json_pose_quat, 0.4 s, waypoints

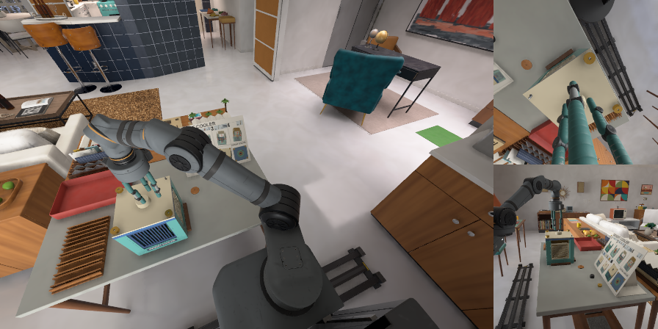R 501 345 292, 1 2 -100, -99 -15 -1, 49. Base. Camera 13 140 875, 62 -25 -74, -37 -93 0
{"arm": {"position": [0.501, 0.345, 0.292], "rotation": [0.011, -0.759, 0.651, 0.005], "gripper": 0.049}, "base": [0.000, 0.000, 0.000]}

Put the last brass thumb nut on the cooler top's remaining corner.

{"arm": {"position": [0.568, 0.215, 0.280], "rotation": [0.014, -0.807, 0.590, 0.003]}}
